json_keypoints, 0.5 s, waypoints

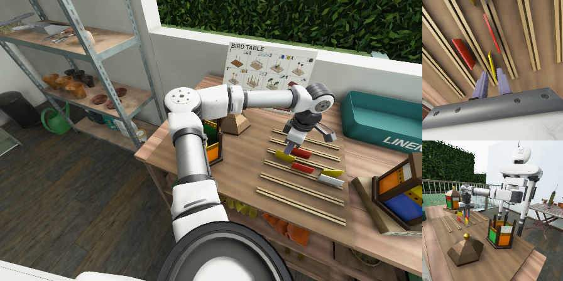R 683 -201 84, 0 0 -100, -91 42 0, 20. Base. Camera 247 14 577, 65 12 -75, 18 -98 0
{"arm": {"points": [682.8, -200.2, 203.6, 701.3, -209.2, 83.6, 664.7, -192.3, 83.5]}, "base": [0.0, 0.0, 0.000]}

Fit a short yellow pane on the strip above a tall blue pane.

{"arm": {"points": [682.7, -199.2, 173.0, 701.1, -208.3, 53.1, 664.5, -191.4, 53.0]}, "base": [-0.1, -0.2, 0.000]}
